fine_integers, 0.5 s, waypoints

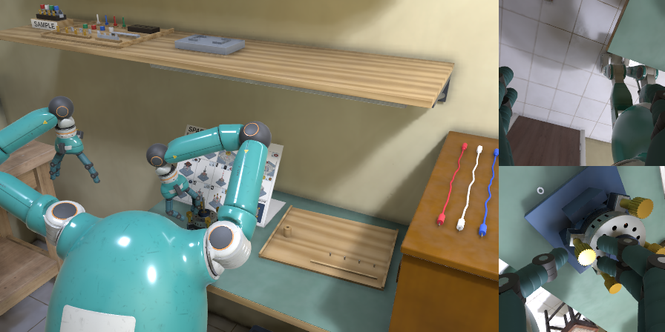R 356 -21 981, 17 -27 -95, 66 -68 31, 28, tips 0 -22 145, 12 23 146, -12 23 146. L 320 341 1095, 0 0 -100, 0 -100 0, 126, tips 0 75 145, 12 -74 147, -12 -74 147. Camera -834 -500 1815, 86 20 -46, 22 -98 0
35627,-2080,98147,26236,10441,782,2798,0,-2248,14546,1151,2261,14629,-1152,2259,14605,31970,34145,109473,31415,4,-1,12610,0,7514,14545,1151,-7404,14655,-1151,-7405,14655

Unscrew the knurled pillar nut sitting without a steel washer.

35934,-2014,98216,28281,-6134,3279,2753,0,-2316,14498,1152,2125,14600,-1152,2215,14594,31965,34149,109468,31416,-4,-1,12610,0,7514,14544,1151,-7404,14655,-1151,-7405,14655
